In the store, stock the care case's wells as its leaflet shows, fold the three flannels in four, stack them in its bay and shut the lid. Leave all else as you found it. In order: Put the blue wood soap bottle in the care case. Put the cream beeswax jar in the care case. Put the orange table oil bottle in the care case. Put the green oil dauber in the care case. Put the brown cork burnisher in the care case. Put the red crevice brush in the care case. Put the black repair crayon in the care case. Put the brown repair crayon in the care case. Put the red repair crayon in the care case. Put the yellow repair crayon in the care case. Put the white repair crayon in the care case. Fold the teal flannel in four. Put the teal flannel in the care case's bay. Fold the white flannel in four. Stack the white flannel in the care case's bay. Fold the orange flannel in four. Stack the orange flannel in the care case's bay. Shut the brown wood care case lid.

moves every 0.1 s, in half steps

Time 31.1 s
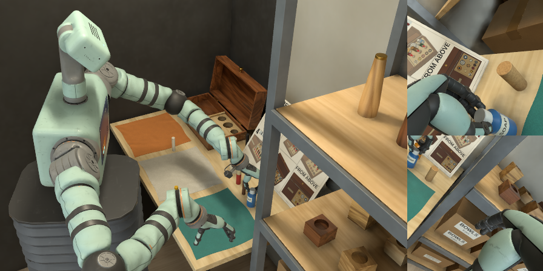C536 R509755476500600500597500524081t513490603i518589604m503590605e449701407 L547786563500600500400500502014t512478604i518450606m504451605e474728619

Li499508497
hold
hold
hold
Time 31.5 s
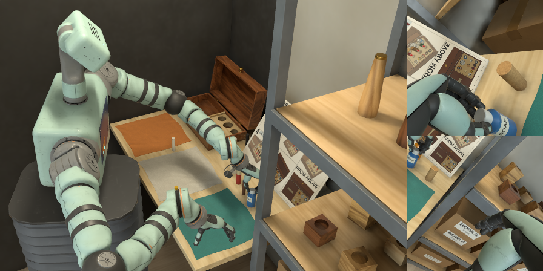C536 R509755476500600500597500524081t513490603i518589604m503590605e449701407 L547786563500600500400500502014t512478604i518450605m503452605e474728619

hold
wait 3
L497478501
L497456501
L497438503e511470512
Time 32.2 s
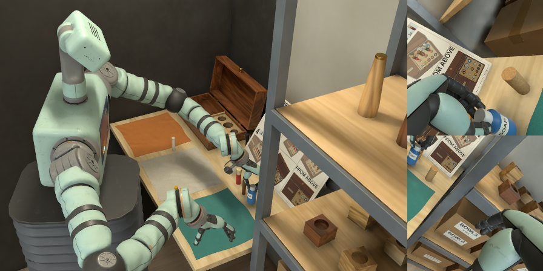C536 R509755476500600500597500524081t513490603i518589604m503590605e449701407 L547780563500600500400500502014t512478604i518450606m503452605e475727620

L497426503t503488497i499509497e513464513
L497418508t503487497m500503499e511462517
L496422518499498502500t503486496i499510496
L493446544499496502500t502485496i499511496
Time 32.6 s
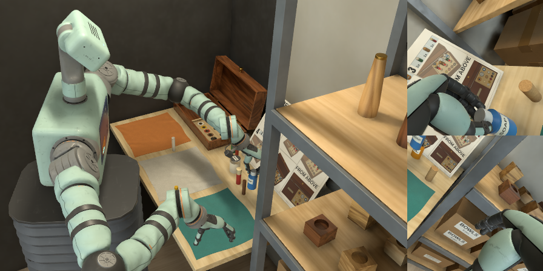C536 R509755476500600500597500524081t513490603i518589604m503590605e449701407 L546764566500600499400500501013t513477604i518450606m503452605e477719625

L491472571500496500500
L487490582500496500500
L486496586500494500500
L487498587502494501500
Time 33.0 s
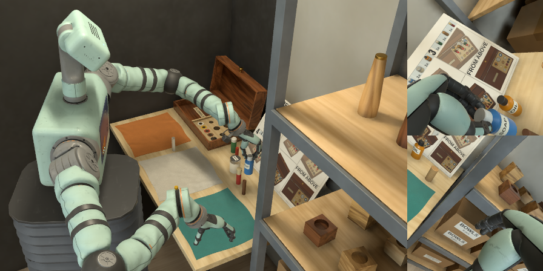C536 R509755477500600500597500524081t513490603i518589604m503590605e449701407 L544762584500600500400500497013t512477604i518450606m503452605e471716637

L488498585502494501500
L489498583500494500500
L489496583500494500500
L487496582500496500500
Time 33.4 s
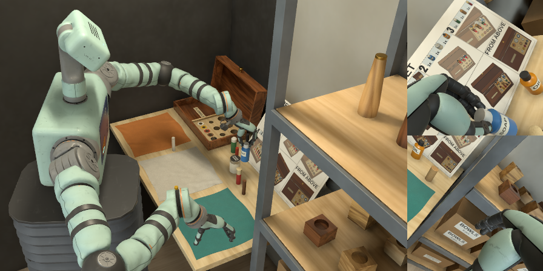C536 R509755476500600500597500524081t513490603i518589604m503590605e449701407 L542762602500600500400500493013t512477604i518450606m503452605e462714648

L487498582500496500500e466478539
L489496583500494500500
L489498583500494500500
L487496582500494500500
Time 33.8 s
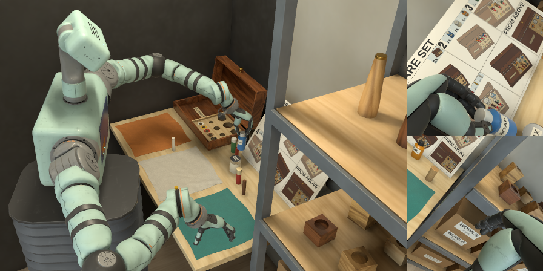C536 R509755477500600500597500524081t513490603i518589604m503590605e449701407 L540762621500600500401500489013t512477604i518450606m503452605e454709656

L486496584502494501500
L488498585502494501500
L489498583500496500500
L487496582500496500500
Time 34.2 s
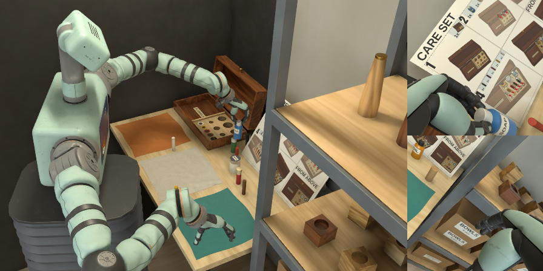C536 R509755477500600500597500524081t513490603i518589604m503590605e449701407 L537762639500600500401500486013t512477604i518450606m503452605e446705661

L487496582500494500500
L487496580500494500500
L487498580500494500500
L489502581503494499500
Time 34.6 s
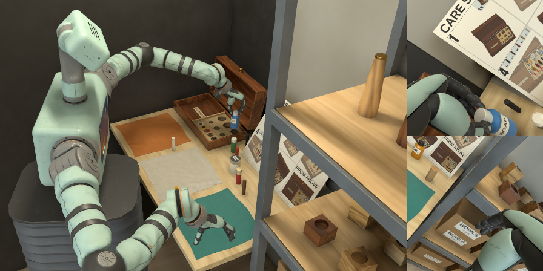C536 R509755477500600500597500524081t513490603i518589604m503590605e449701407 L535762658500600500402500481013t512477604i518450606m503452605e441702664

L491510575503496499500t502486496i499512495
L498528554500496500500
L504542531
L506542513
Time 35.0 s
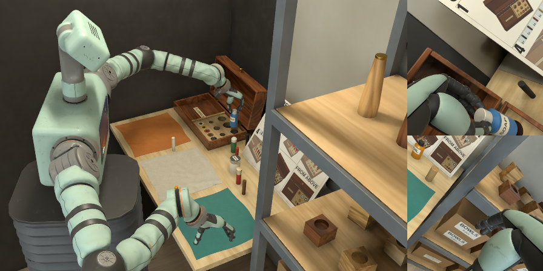C536 R509755477500600500597500524081t513490603i518589604m503590605e449701407 L535770668500600500402500479013t512477604i518450605m503452605e441706664

L505532504
L502514501
hold
hold
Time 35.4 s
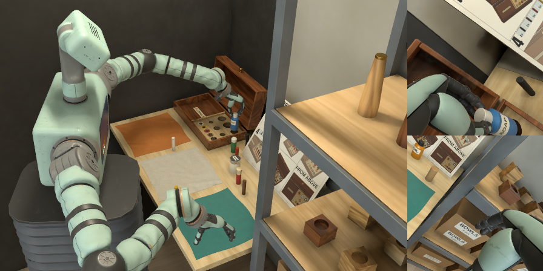C536 R509755477500600500597500524081t513490603i518589604m503590605e449701407 L536774669500600500402500479013t512477604i518450605m503452605e442709662

hold
hold
L499496497
hold
L499494497
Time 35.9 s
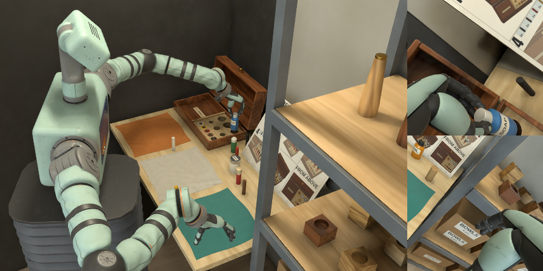C536 R509755477500600500597500524081t513490603i518589604m503590605e449701407 L536773668500600500402500479013t512477604i518450605m503452605e442709662

hold
hold
hold
L498500499
L498504499498500499500
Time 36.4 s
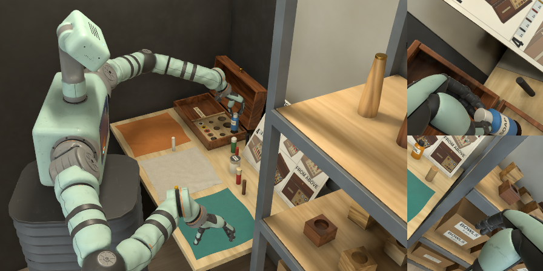C536 R509755477500600500597500524081t513490603i518589604m503590605e449701407 L536774668500600500402500479013t512477604i518450605m503452605e442709662

L497506501
L497506501498500499500
L498506499
L498504499
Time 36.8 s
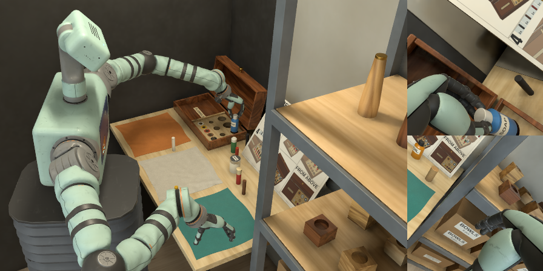C536 R509755477500600500597500524081t513490603i518589604m503590605e449701407 L536776669500600498402500479013t512477604i518450605m503452605e443710662

L498502499
L498502499
L498502499
L498502499
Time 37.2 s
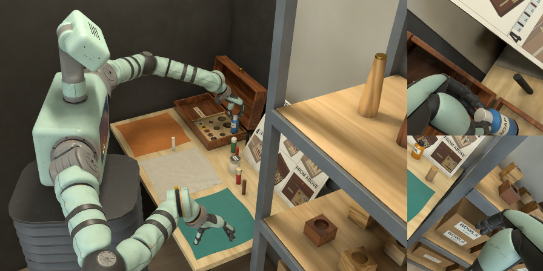C536 R509755477500600500597500524081t513490603i518589604m503590605e449701407 L536777669500600498402500479013t512477604i518450605m503452605e443711662

L496502499
L496502499
L498502499
L498504499
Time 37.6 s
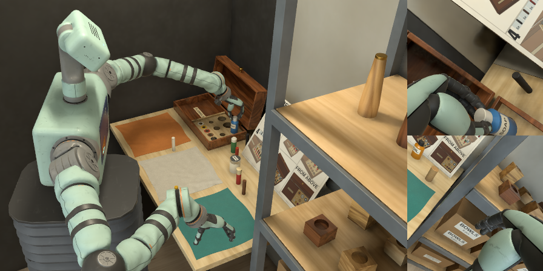C536 R509755477500600500597500524081t513490603i518589604m503590605e449701407 L536779669500600498402500479013t512477604i518450605m503452605e443711661

L498506499
L498506499
L499506497
L499508497
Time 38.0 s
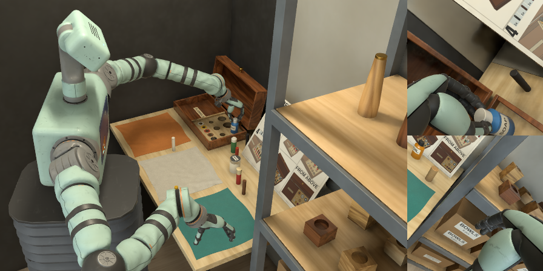C536 R509755477500600500597500524081t513490603i518589604m503590605e449701407 L536781669500600498402500479013t512477604i518450605m503452605e444713661

L498506499
L498502499
L496502499
L496502499
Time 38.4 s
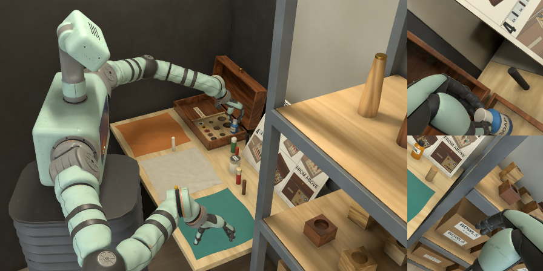C536 R509755477500600500597500524081t513490603i518589604m503590605e449701407 L536783669500600498402500479013t512477604i518450605m503452605e444714660

L498500499
L498500499
L499500497
L499502497
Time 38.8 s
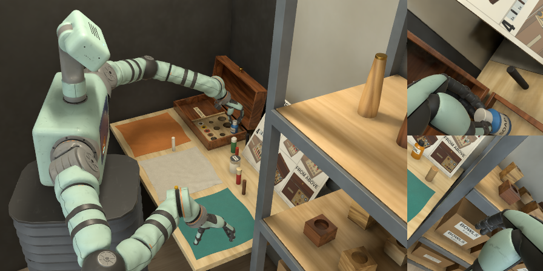C536 R509755477500600500597500524081t513490603i518589604m503590605e449701407 L536783669500600498402500479013t512477604i518450605m503452605e444714660

hold
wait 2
Lt502489498i499509497m500502500
Lt501496499i500503499m500501500
Lt500501500i500499500m500499500
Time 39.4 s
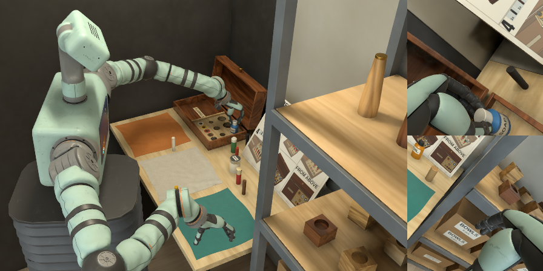C536 R509755477500600500597500524081t513490603i518589604m503590605e449701407 L536784669500600498402500479014t512478605i518450605m503452605e444715660

L498500499t500501500i500498500m500498500
Lt500501500i500498500m500497500
Lt500502500i500498500m500497500
Lt500505500i500493500m500493500
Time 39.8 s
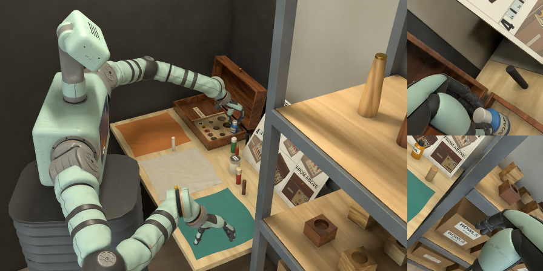C536 R509755477500600500597500524081t513490603i518589604m503590605e449701407 L536784669500600498402500479018t512480605i518448605m503450605e444715660

Lt500507500i500491500m500489500
Lt501505500
Lt501501500
Lt500498500
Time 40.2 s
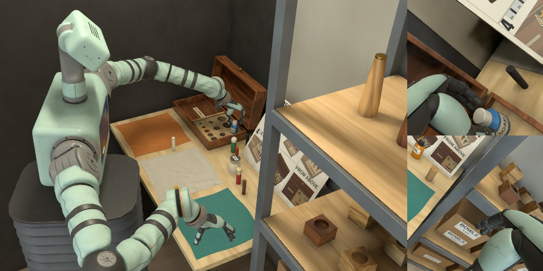C536 R509755477500600500597500524081t513490603i518589604m503590605e449701407 L536784669500600498402500479033t513485605i518439605m503439605e444715660

hold
Lt500498500
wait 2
L498476499t500505500i499494500m500495500
L497456497t500511500i499489500m500489500
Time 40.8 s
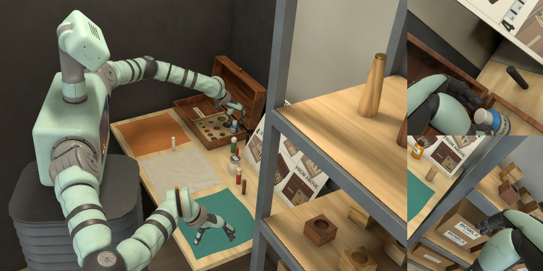C536 R509755477500600500597500524081t513490603i518589604m503590605e449701407 L536782669500600499402500479033t513483605i518438605m503438605e444714660

L496450482t500515500i500485500m500485500
L496452461500502500500i500489500
L497468440e498480506
L496488425500502500500
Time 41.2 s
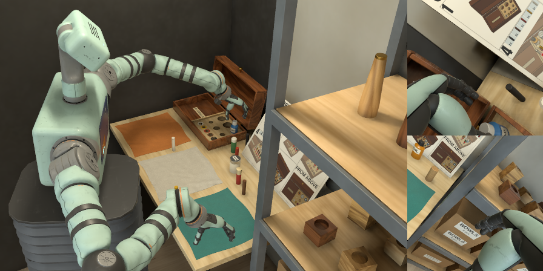C536 R509755477500600500597500524081t513490603i518589604m503590605e449701407 L536774661500600499402500480061t512497605i518424606m503424605e442708663

L496496418
L495496416500502500500
L495496416500504500500
L495496416
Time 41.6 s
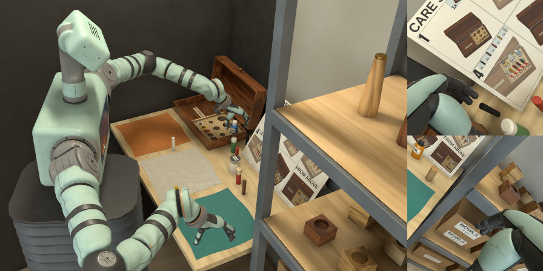C536 R509755477500600500597500524081t513490603i518589604m503590605e449701407 L535773643500600499402500482062t513498605i518423606m503423605e444710661

L496496418500502500500
L496498418500502500500
L494498418500504500500
L495500420
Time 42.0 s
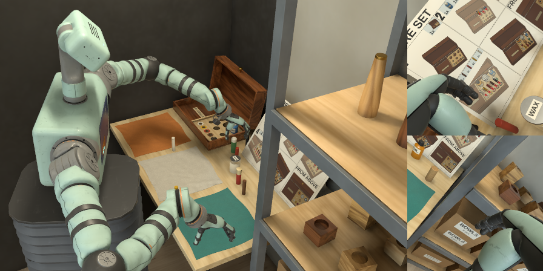C536 R509755477500600500597500524081t513490603i518589604m503590605e449701407 L534773624500600500401500484062t513498605i518423606m503423605e448715658

L497516429
L496536444500502500500
L496550469
L497554490
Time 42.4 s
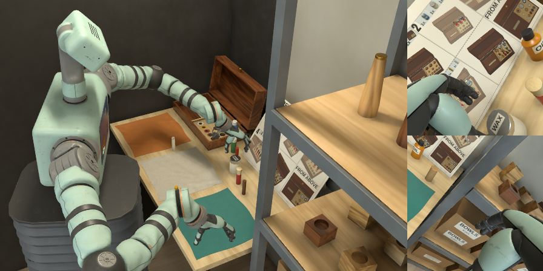C536 R509755476500600500597500524081t513490603i518589604m503590605e449701407 L534781612500600500401500485062t513498605i518423606m503423605e451722652

L498546499
L497534501
L497516501
hold
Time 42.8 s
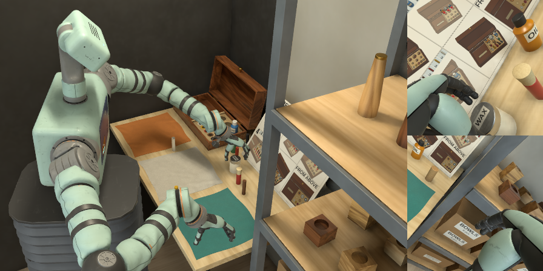C536 R509755477500600500597500524081t513490603i518589604m503590605e449701407 L534789612500600500401500485062t513499605i518423606m503423605e451726650

hold
hold
L497498501t500496500i500504500m500505500
L499500504
L499500504t500496500i500504500m500505500
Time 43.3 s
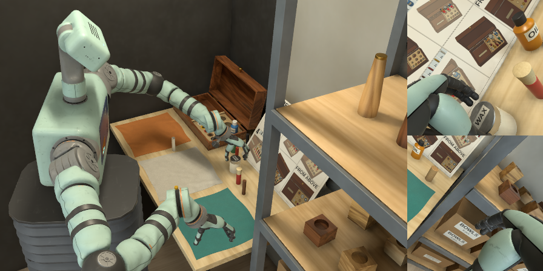C536 R509755477500600500597500524081t513490603i518589604m503590605e449701407 L534789613500600500401500485056t513496605i518427606m503427605e451726650

Lt500496500i500504500m500505500
Lt500496500i500504500m500505500
Lt500496500i500504500m500505500
Lt500496500i500505500m500505500
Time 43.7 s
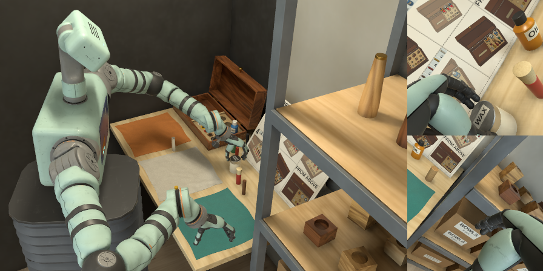C536 R509755477500600500597500524081t513490603i518589604m503590605e449701407 L534789613500600500401500485047t513492605i518431606m503433605e451726650

Lt500496500i500505500m500505500
Lt500496500i500505500m500505500
Lt500496500i500505500m500505500
Lt500496500i500506500m500505500
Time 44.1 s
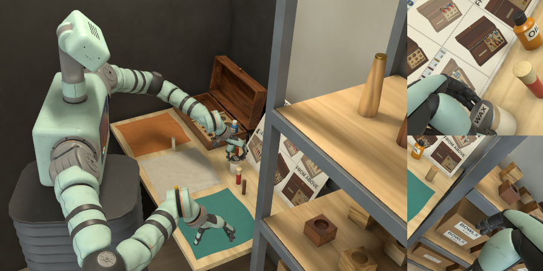C536 R509755477500600500597500524081t513490603i518589604m503590605e449701407 L534789613500600500401500485038t513488605i518436606m503438605e451726650

Lt500501500i500501500m500505500
Lt500496499i500503499m500501499
Lt501489499i500506499m500502499
Lt501481497i500510498m500503498
Lm501504499
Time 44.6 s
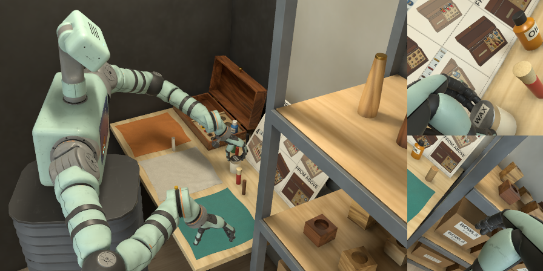C536 R509755477500600500597500524081t513490603i518589604m503590605e449701407 L534789613500600500401500485036t513487605i518438605m503439605e451726650

L498494499t501482497i499512498m501506499
L498478499e504484506
L497458501
L497440501m500506498
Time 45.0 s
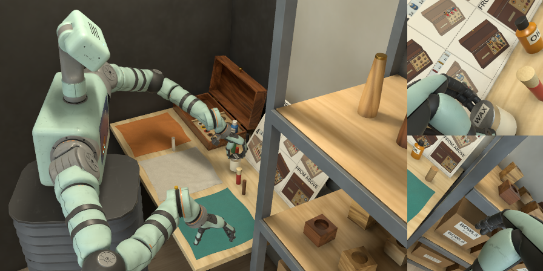C536 R509755477500600500597500524081t513490603i518589604m503590605e449701407 L534785613500600500401500485035t512487605i518438606m504440606e451723651

L497428501
L497420501
L496420507
L490440530
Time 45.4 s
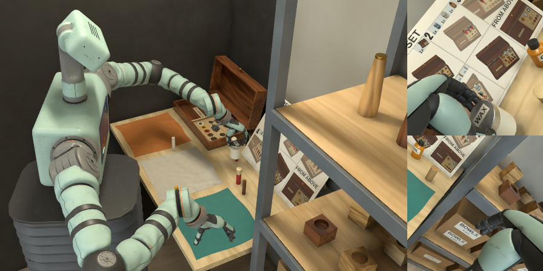C536 R509755477500600500597500524081t513490603i518589604m503590605e449701407 L534769613501600500401500485035t512487605i517438606m503440605e451715655

L481462557500498500500
L475482572
L474492576500498500500
L474496578500496500500
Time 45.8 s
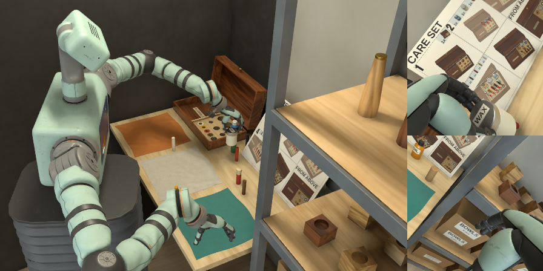C536 R509755477500600500597500524081t513490603i518589604m503590605e449701407 L529764628501600500401501484035t512487605i517438606m503440605e443708662

L474498578
L474498576499498502500
L474496576500496500500
L478496577500496500500
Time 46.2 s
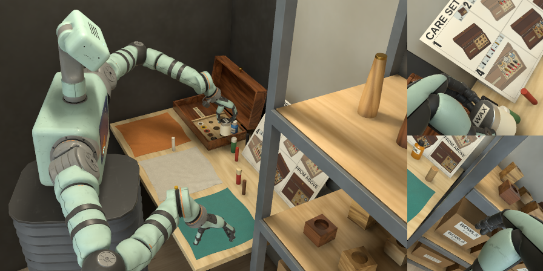C536 R509755477500600500597500524081t513490603i518589604m503590605e449701407 L524764645500600499402500481035t512487605i517438606m503440605e433702667

L484498579502496501500
L492498580
L503496579500496500500
L512496578500494500500
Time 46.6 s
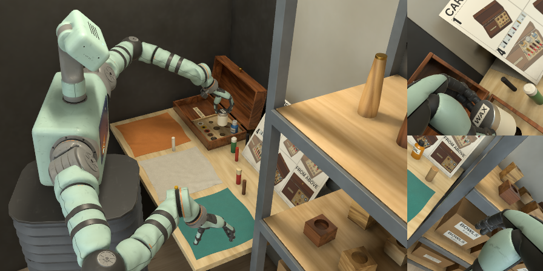C536 R509755477500600500597500524081t513490603i518589604m503590605e449701407 L522765663500600499402500478035t512487605i517438606m503440605e430698668

L518498576
L522504573502496501500
L522514565502494501500
L517532542
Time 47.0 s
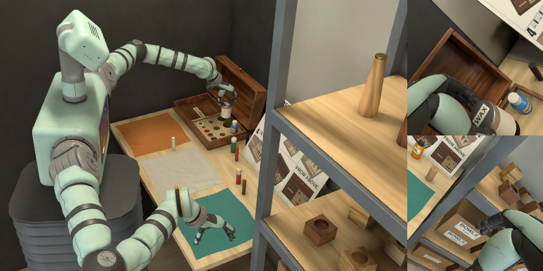C536 R509755477500600500597500524081t513490603i518589604m503590605e449701407 L527767679499600500403499475035t512487605i517438606m503440605e434702667

L511546518
L505544504e521526488
L503532499
L500514500t503482496i500512497
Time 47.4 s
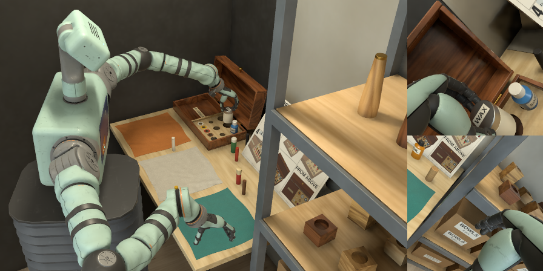C536 R509755477500600500597500524081t513490603i518589604m503590605e449701407 L529776682499600500403499475035t512487605i517438606m503440605e438708664

hold
hold
hold
L497498497501500498500
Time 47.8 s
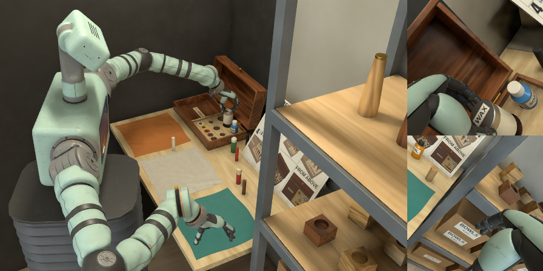C536 R509755477500600500597500524081t513490603i518589604m503590605e449701407 L529777682499600500403500475035t514487604i518438605m503440605e439708664

L497502497499500497500
L497504497499500497500
L497504497499500497500t501482497
L497504497
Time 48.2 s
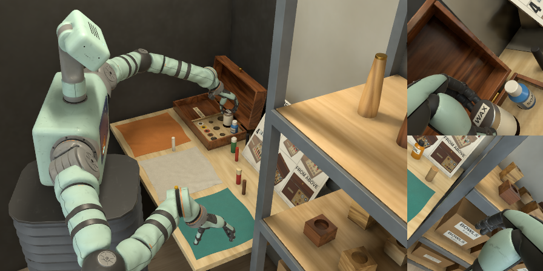C536 R509755477500600500597500524081t513490603i518589604m503590605e449701407 L529779681501600499403501475035t514487604i518438605m503440605e438709664

L497502497
L498502499
L498502499
L499502497
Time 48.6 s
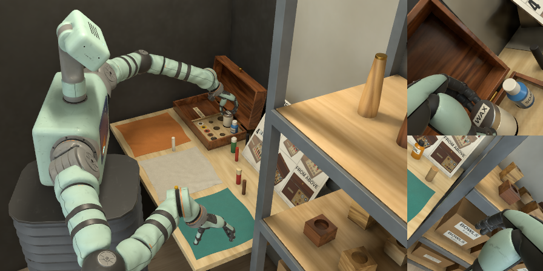C536 R509755477500600500597500524081t513490603i518589604m503590605e449701407 L529780681501600499403501475035t514487604i518438605m503440605e438710664

L499502497
L498500499
L498500499
L496502499
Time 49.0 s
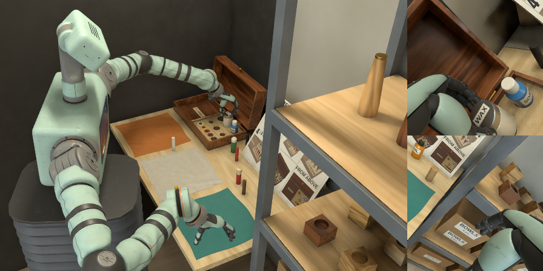C536 R509755477500600500597500524081t513490603i518589604m503590605e449701407 L529781681501600499403501475035t513487604i518438605m503440605e439711663

L496504499
L499506497
L501506498
L498506499
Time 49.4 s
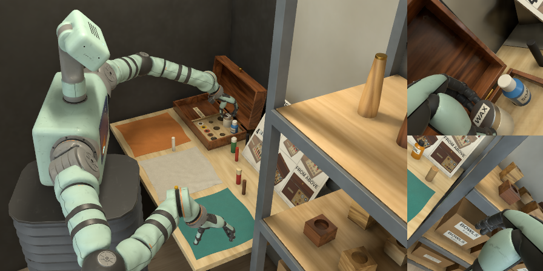C536 R509755477500600500597500524081t513490603i518589604m503590605e449701407 L529783681501600499403501475035t513487604i518438605m503440605e439712663

L499506497
L499506497
L498502499
L498500499
